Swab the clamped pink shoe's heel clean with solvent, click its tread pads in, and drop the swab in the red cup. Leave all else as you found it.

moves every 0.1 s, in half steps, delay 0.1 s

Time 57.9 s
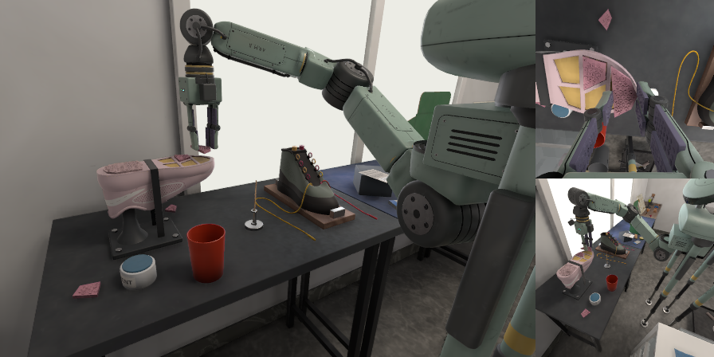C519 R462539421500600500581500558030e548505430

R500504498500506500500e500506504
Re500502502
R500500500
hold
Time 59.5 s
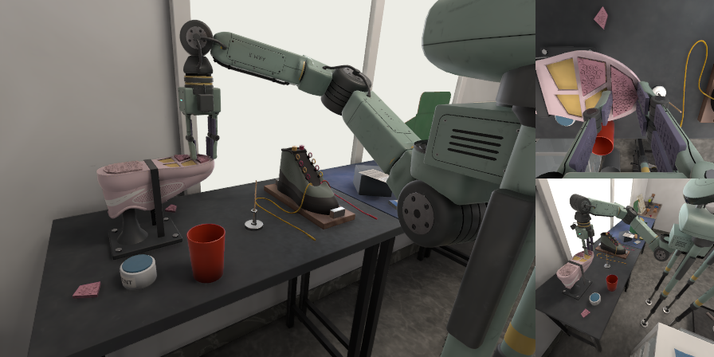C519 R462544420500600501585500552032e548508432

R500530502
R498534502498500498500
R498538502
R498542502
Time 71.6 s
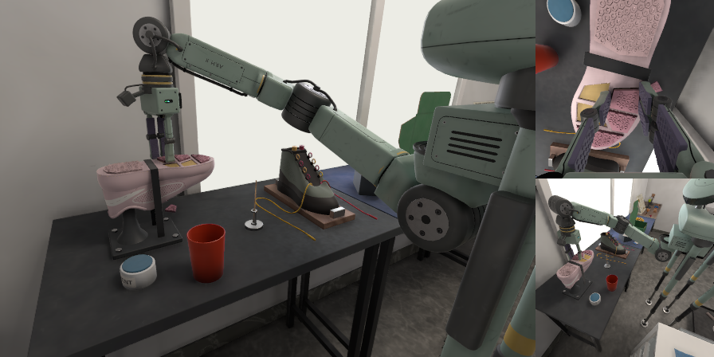C519 R441545414500600500428500570037e524518423

hold
R500504500
R500508500
R500514500
R500518500
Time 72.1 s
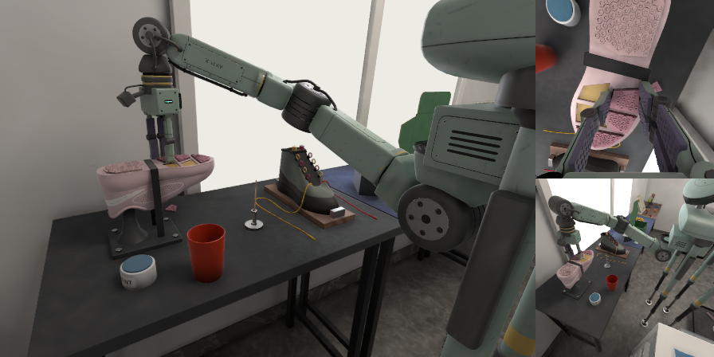C519 R441545414500600500428500570037e524517423

R500524502
R500528502
R498532502
R498538502
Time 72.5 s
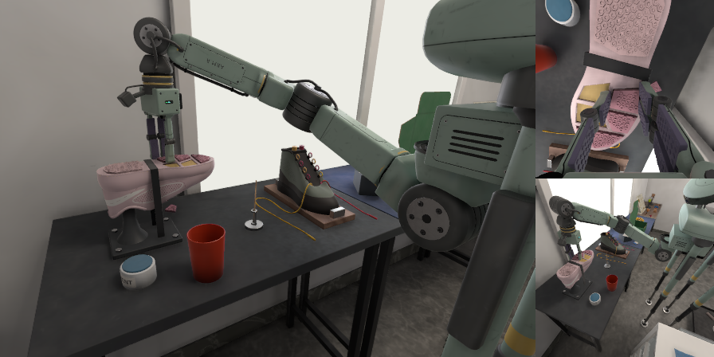C519 R441545414499600501428499570037e525518424

R498542502
R498546502
R500550502
R500554502
R500542502
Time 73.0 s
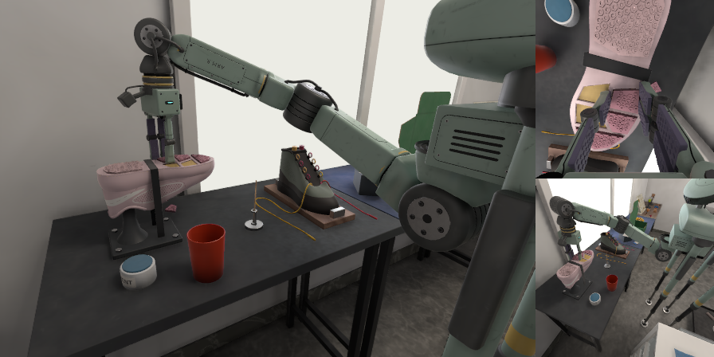C519 R441545414498600501428498570037e525518424

R498514502
R500500502
R500498502
hold
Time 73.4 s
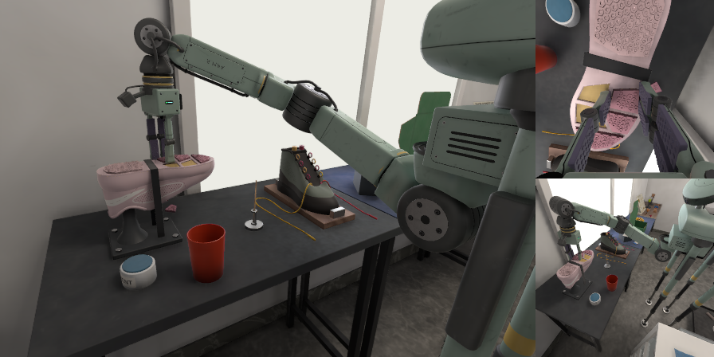C519 R441545414499600500428499570037e525518424

hold
hold
R500500500
R500500500500500500510
R500500500500500500509
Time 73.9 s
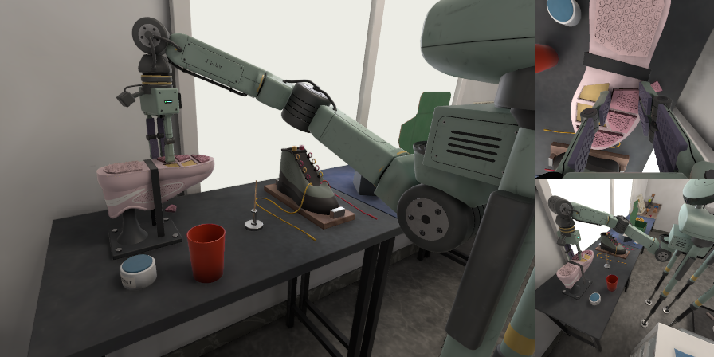C519 R441544414500600500428500570037e524517423

hold
hold
R500498500
R500490500
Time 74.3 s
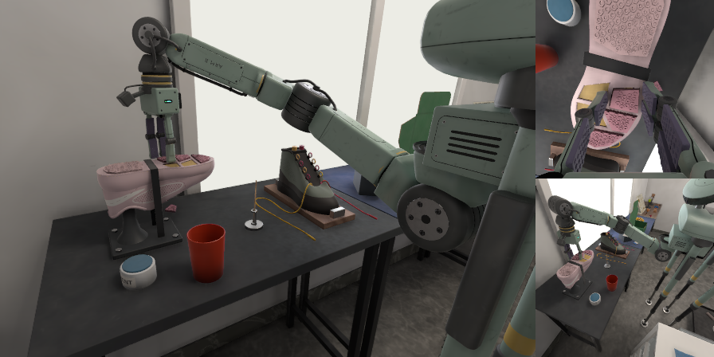C519 R441544415500600500428500570046e524517423

R500484500
R500488500
hold
hold
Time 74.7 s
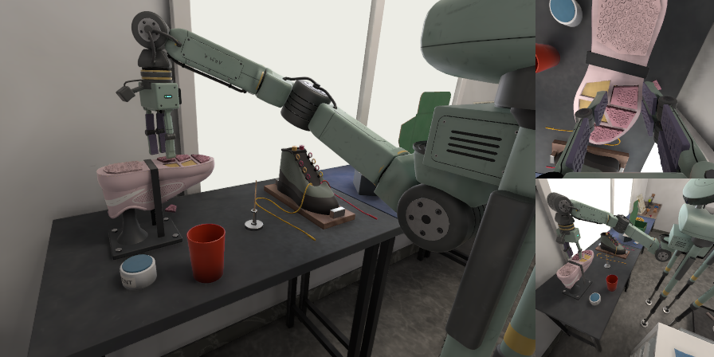C519 R441542415500600500428500570046e524516422

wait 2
R500500500500500500489
R502500502500500500478
R502500504
R502502506500500500474
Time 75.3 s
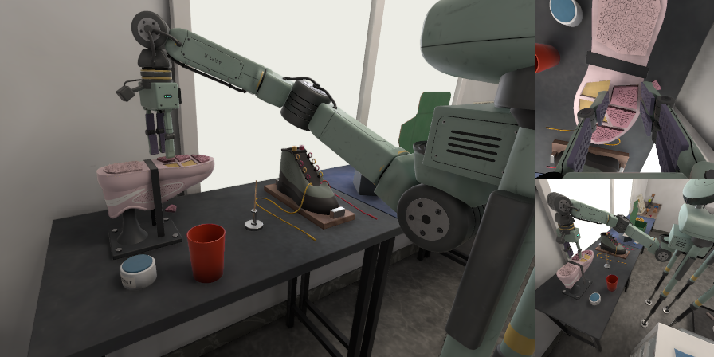C519 R441542415500600500428500570039e524516422

hold
R502502504
R502506502
R500512500
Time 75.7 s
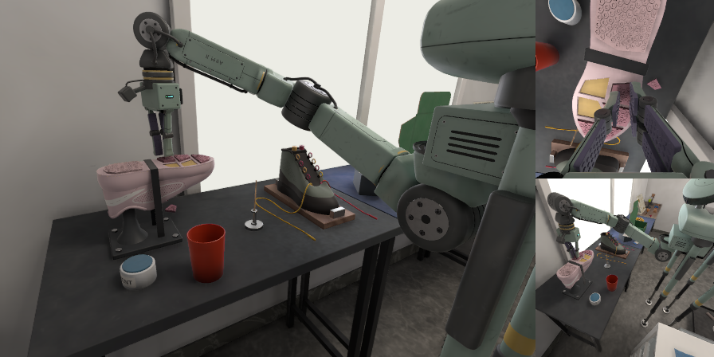C519 R442542416500600500428500570013e524516423

R500514500
R500512502
R500516502
R500520502
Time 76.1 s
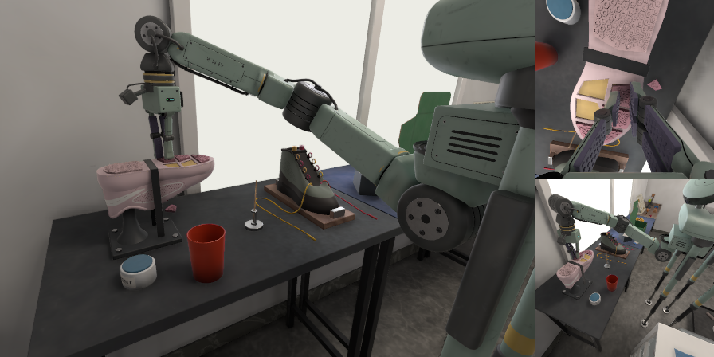C519 R442544416500600500428500570013e525517424

R500524502
R500528502
R500532502
R498538502
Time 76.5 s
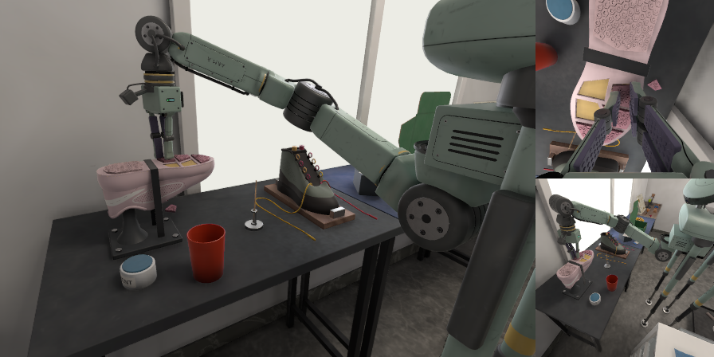C519 R442544415499600500428499570013e525517424

R498542502
R498546504
hold
R498544504
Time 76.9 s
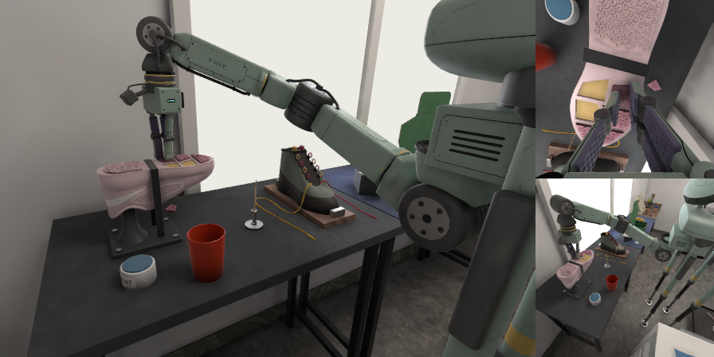C519 R442544415499600500428499570013e525517424

hold
hold
R498522504
R498500504
R499480510500498500500
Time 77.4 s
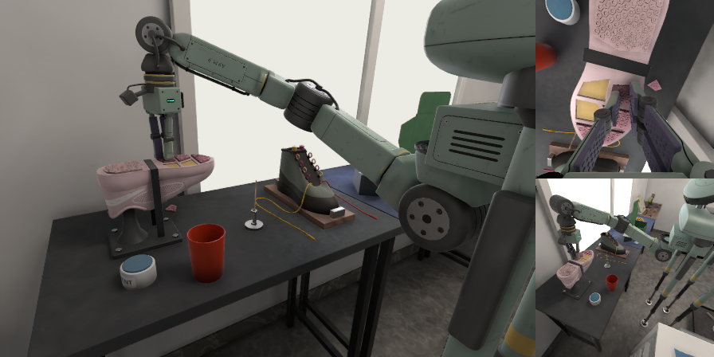C519 R442544415500600500428500570012e525517424

R500464520502494502505
R499466544502488504500
R495480573504482506509
R495498589504478506500
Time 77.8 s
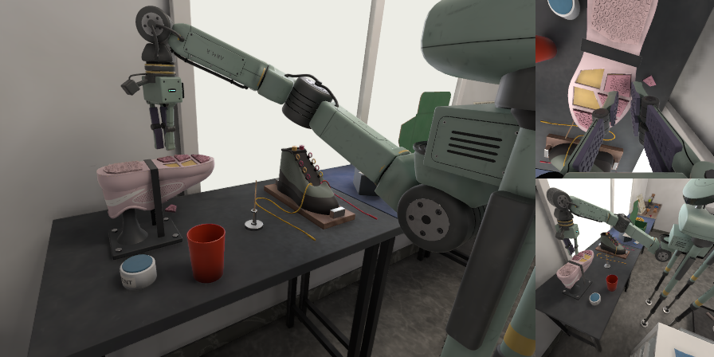C519 R441539419499600501426499567017e524514422

R492516585504478506507
R487550563502478504500
R483580541502476500507
R478596522500476496500
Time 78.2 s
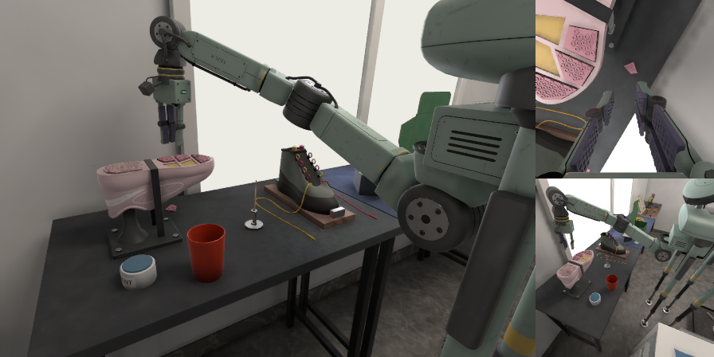C519 R440540437495600503416494555028e525517424

R477600512498478496508
R479604508498478496500
R484602507500476496504
R488598503500474496500
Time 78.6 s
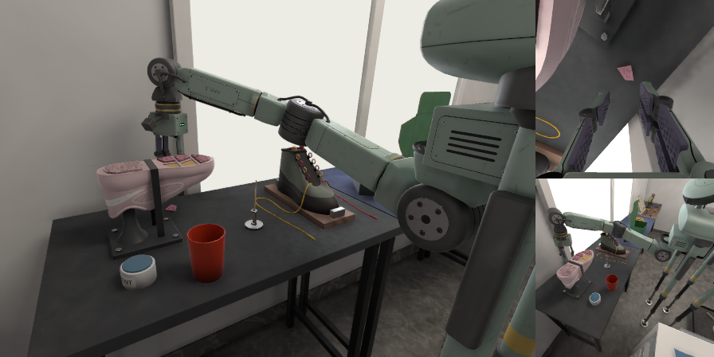C519 R435564442498600500407498537039e522528426

R492586501500476498500
R498560500500484498500
R500536502500492500500
R500516500500496500500
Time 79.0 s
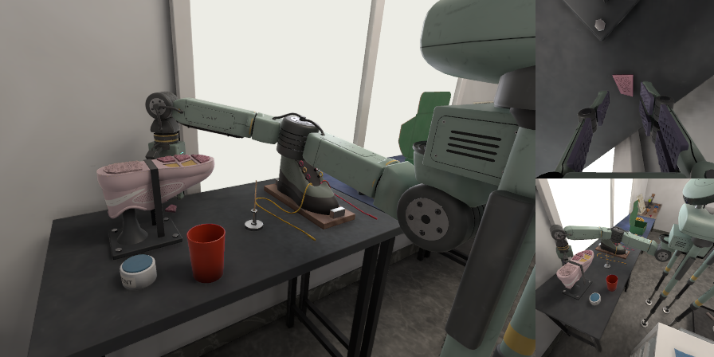C519 R433583442500600500402500521041e521537428

R500504500
hold
hold
R500512504500500500497
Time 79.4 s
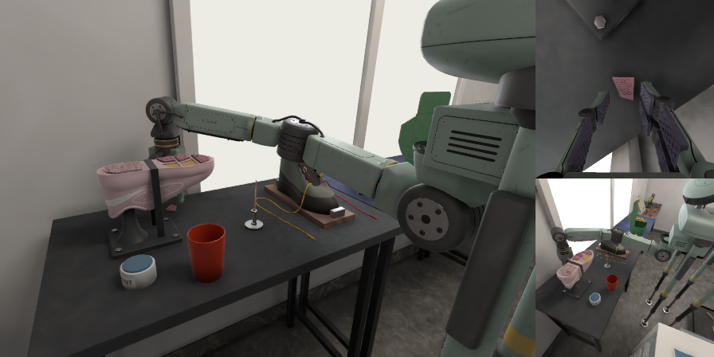C519 R433585442500600500402500519041e521538428

R500522504500500500496
R502524504
R502518502
R500510500
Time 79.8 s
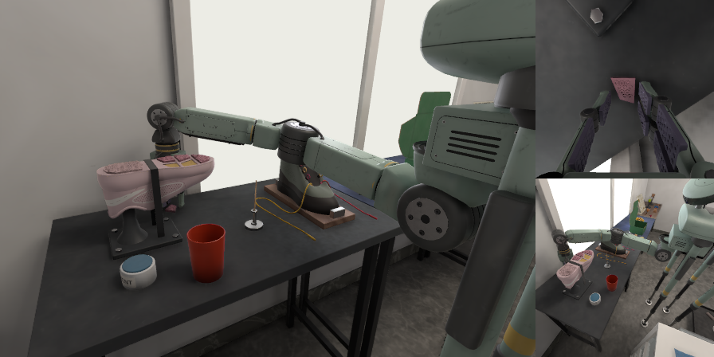C519 R433589443500600500402500519037e521540429

hold
hold
R500500500500500500479
hold
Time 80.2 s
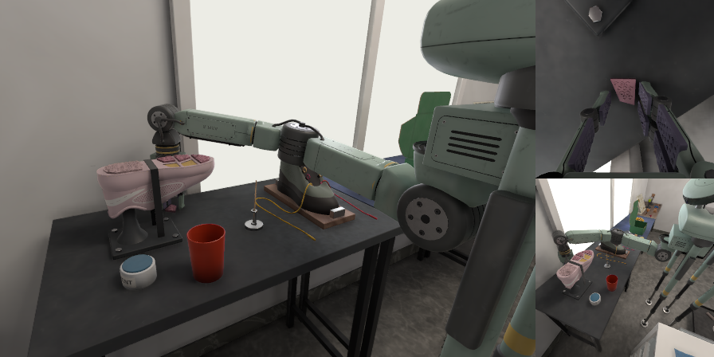C519 R433590443500600500402500519037e521541429

hold
hold
hold
hold
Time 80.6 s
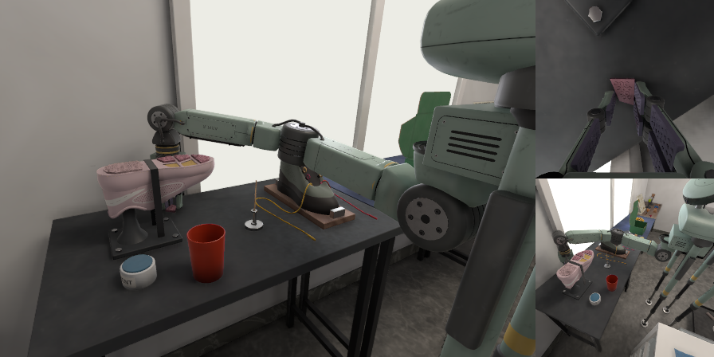C519 R433590443500600500402500519024e521541429

hold
R500500500500500500490
hold
hold
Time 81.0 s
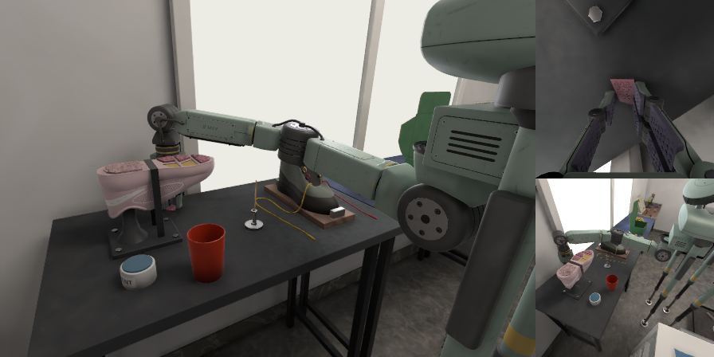C519 R433590443500600500402500519023e521541429

hold
hold
R500480500500510502500
R500458500502520502500
R500444500502528502500
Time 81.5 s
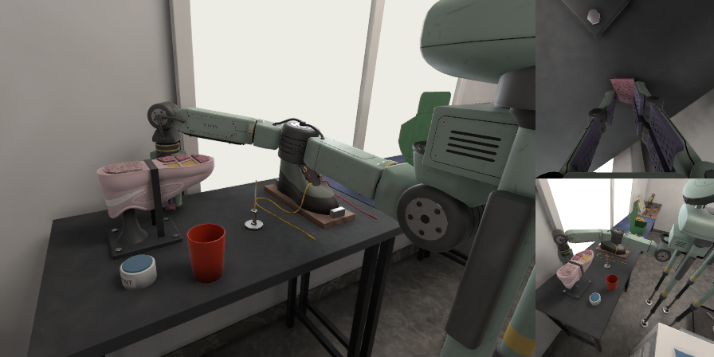C519 R433587443500600500403500524023e522540429

R500442498500534502500
R502442498500536504500
R502442498500538504500
R504442496500538502500
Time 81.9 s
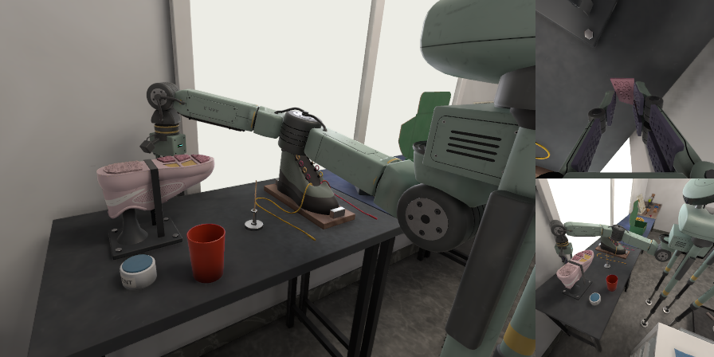C519 R433574443497600501412497548023e522533428

R504446496500536502500
R504446494500536504500
R505444492500538504500
R505446490500538502500
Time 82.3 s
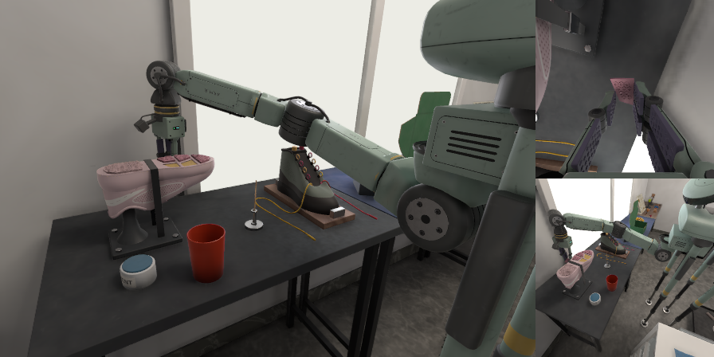C519 R434562442496600502430495571023e522527426

R507446489500538502500
R507448487498538502500
R507452485498536502500
R509454481498536502500e502482494
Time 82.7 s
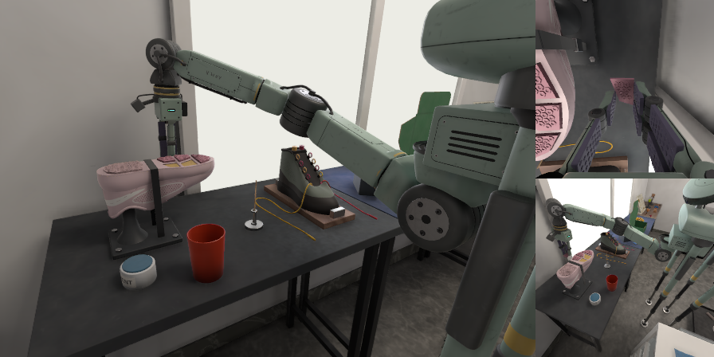C519 R436550439495600503453495588023e523520424

R508456479498538502500
R508462479498538502500
R508466475498538500500
R512474473498536500500
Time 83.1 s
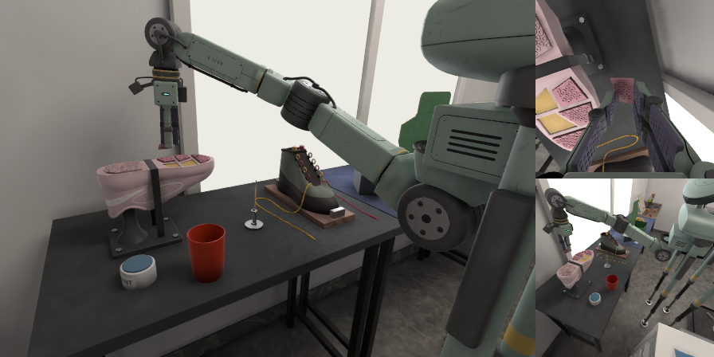C519 R438540434494600504481495598023e524516422

R512478467498536500500
R513484463496538500500
R515490459496538500500
R517496457496538500500
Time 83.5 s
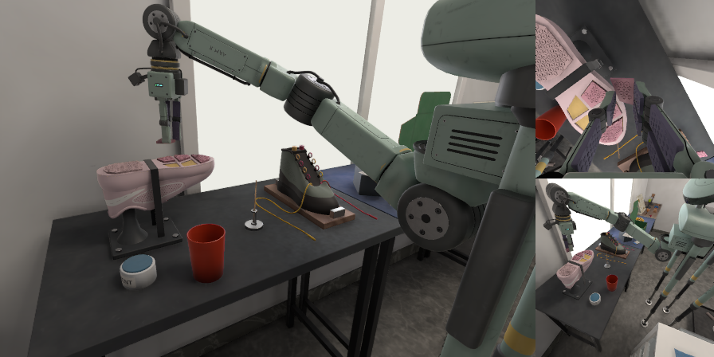C519 R440536428495600504506497600023e525513422

R517498455496538498500
R516502453496538498500
R518506452498538498500
R517506457498536498500
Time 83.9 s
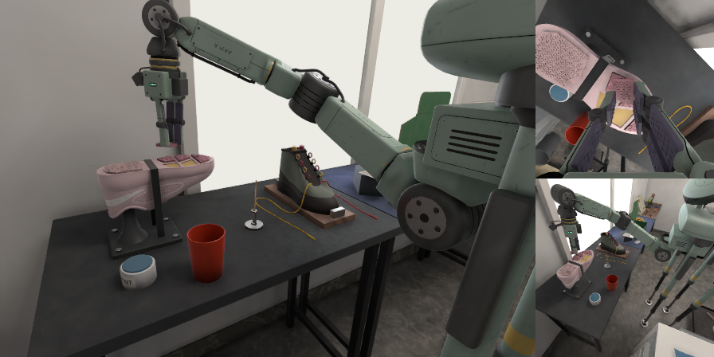C519 R444536416496600503538499593023e528512423

R515506459496538498500
R514510467496538498500
R512512473496538498500
R509512481498538498500
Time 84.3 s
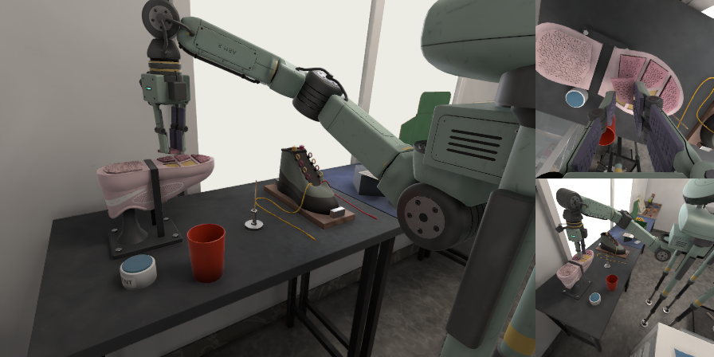C519 R448538408498600502562500578023e531511424

R505512484498538498500
R503514490498538498500
R502512496498534498500
R502508498498522498500
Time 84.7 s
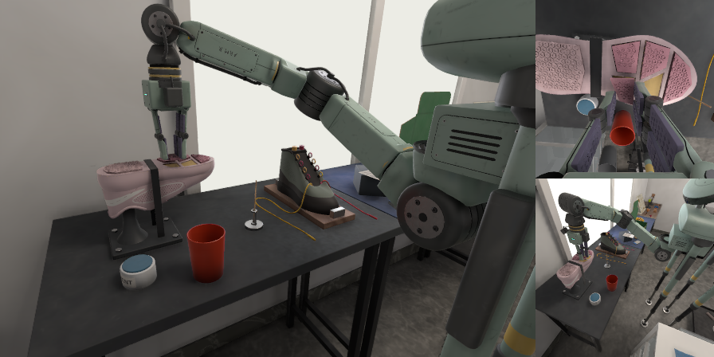C519 R449541405500600501582500557023e532510425

hold
R500500500
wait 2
R500506500
R500512498
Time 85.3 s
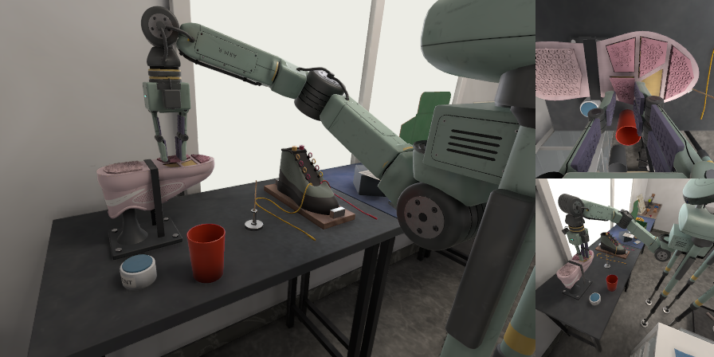C519 R449541405500600500586500552024e532510425

R500512498
R500510500
R500508502
R500506500
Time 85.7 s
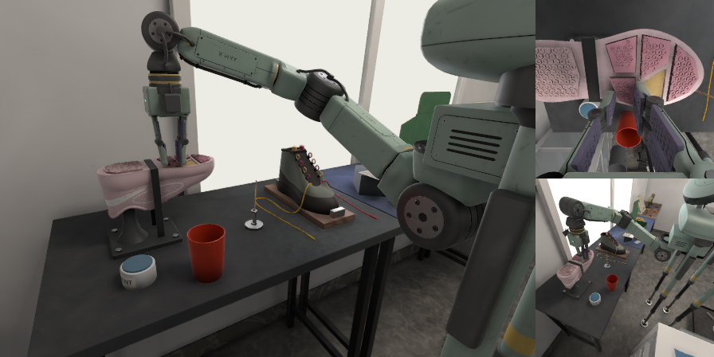C519 R449544405500600500585500552024e532511425

R500508500
R500512500
R500516502500500500500
R500522502
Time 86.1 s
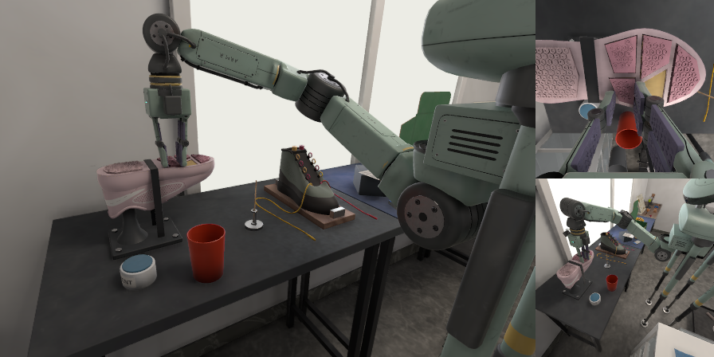C519 R449544405500600500586500552024e532511426

R500526502
R500530502
R498534502
R498540502
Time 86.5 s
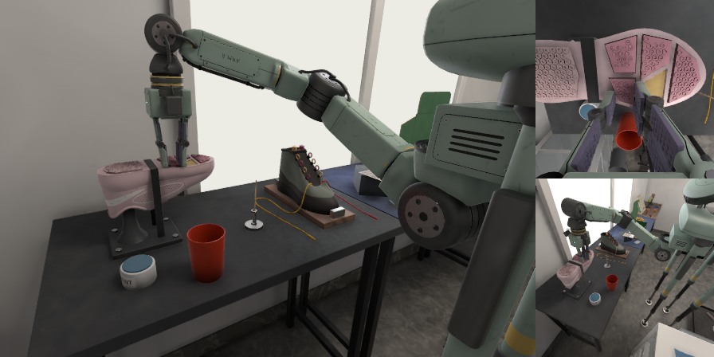C519 R449544404498600501585501552024e533511426

R498544502
hold
R498524502
R500504502e494504498
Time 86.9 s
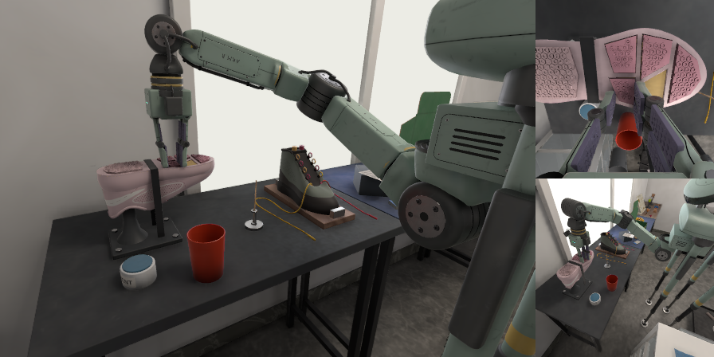C519 R449545405499600500585501552024e533512426

R500498502
hold
hold
R500500500500500500500
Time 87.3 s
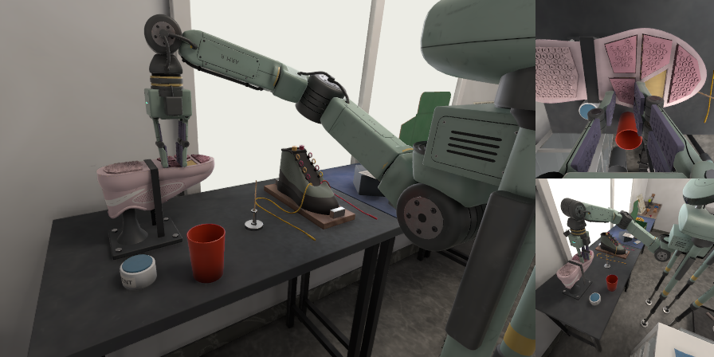C519 R449545405499600500585501552024e533512426

hold
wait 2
R500500500500500500510
R500500502500500498500
hold
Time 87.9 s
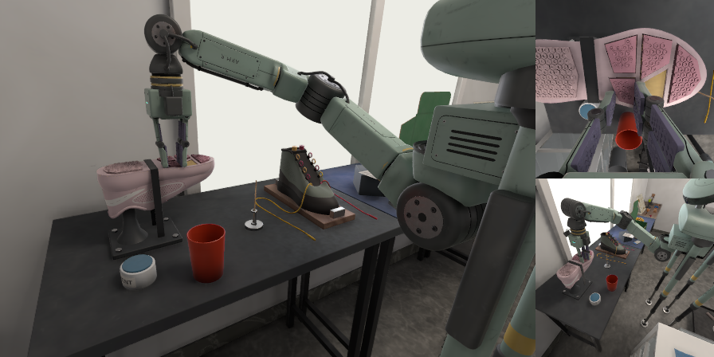C519 R449545405499600500585501552026e533512426

hold
hold
hold
R500482500500498500500
R504466506500494500500
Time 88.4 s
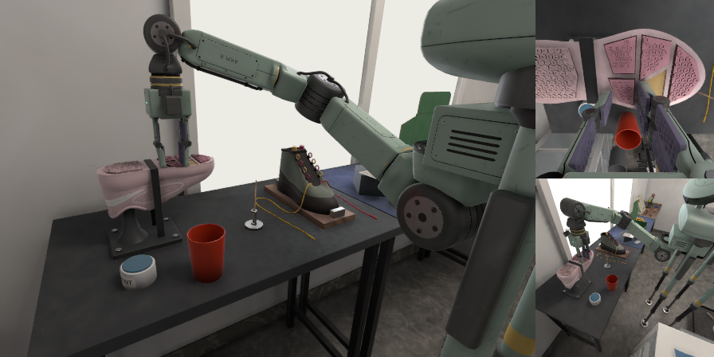C519 R449545405500600500585500552034e532512426

R520468523500486500500
R537480543500478500500
R555488562500474500500
R566490573500472500503
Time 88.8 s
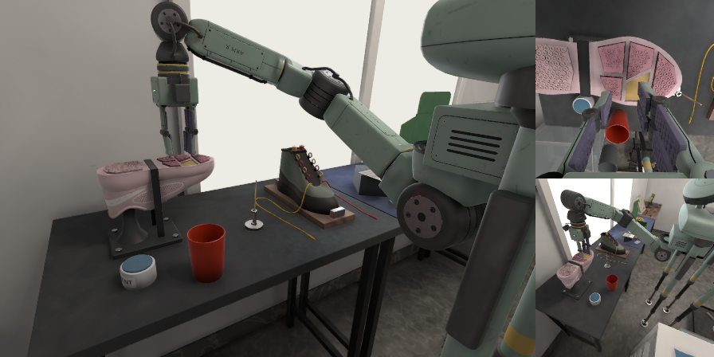C519 R453538410500600500580500561034e536510427

R570490577500472500500
R568492577500474498505
R570494579502474498500
R570494579502472500500
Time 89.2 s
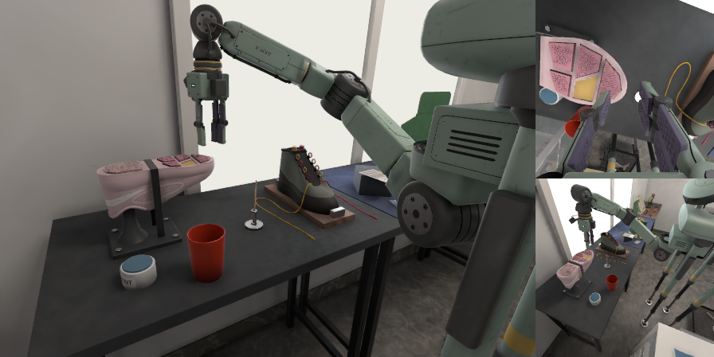C519 R468536426499600500565501576040e551512435

R570494579500472500500
R568496579500472500503e565498509
R570496579502472500500e565496505
R570494579502472500500e555502506
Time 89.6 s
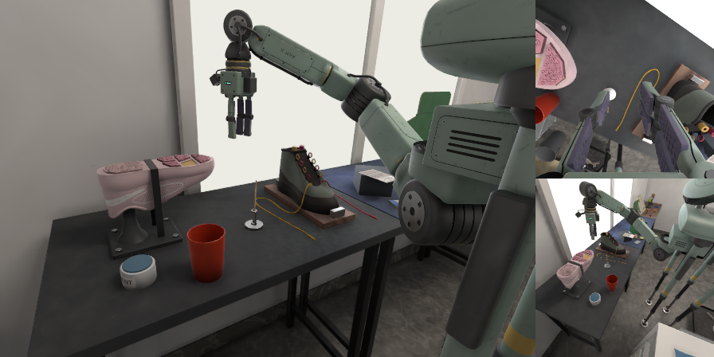C519 R484535444499600500547501588043e566513439

R568496579502472498500e556492498
R570500581502472498504e554490496
R570500579502470500500
R568504579502470500500
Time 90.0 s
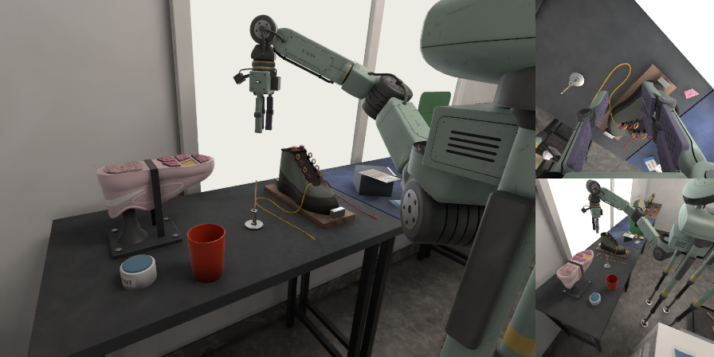C519 R500534462499600501527499596046e579513439

R564508579502470500500
R564510579502470500504e534496493
R564518579504470500500e532496494
R564524579504470500500
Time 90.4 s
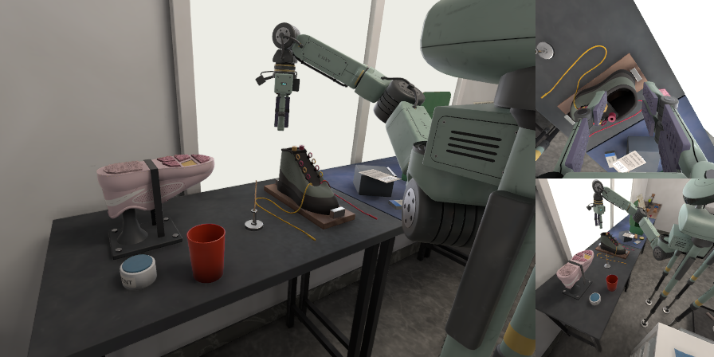C519 R514536480498600501504499600050e587514439

R558536578504468498500
R554548574504466498503
R547562567502466498500
R541576559502466498500
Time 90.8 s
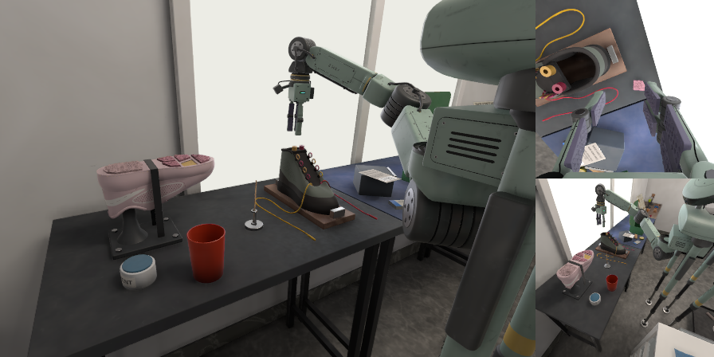C519 R528543497498600503480497598054e591519440

R530590546502466498500e521536508
R521596533500468498500e519528507
R516602523498470498500
R509598513498472498500
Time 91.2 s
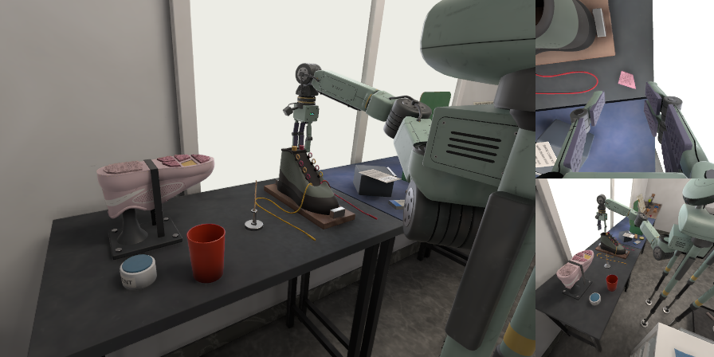C519 R534560507498600503459497591054e595527442

R507588508498476498500
R502566504500484498500
R500542500500490498500
R500522500500494500500
